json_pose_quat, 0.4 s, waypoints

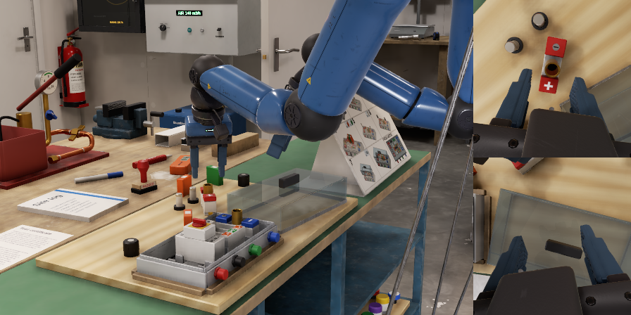R 437 -99 163, 36 13 -92, 27 -96 -2, 65. L 572 -28 113, 15 -17 -97, -78 -63 0, 47. Base. Camera -200 1155 498, 49 -83 -25, -86 -51 -1
{"right": {"position": [0.437, -0.099, 0.163], "rotation": [0.039, -0.971, -0.133, -0.193], "gripper": 0.065}, "left": {"position": [0.572, -0.028, 0.113], "rotation": [0.047, 0.897, -0.428, 0.103], "gripper": 0.047}, "base": [0.000, 0.000, 0.000]}

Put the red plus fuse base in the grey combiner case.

{"left": {"position": [0.573, -0.030, 0.101]}}
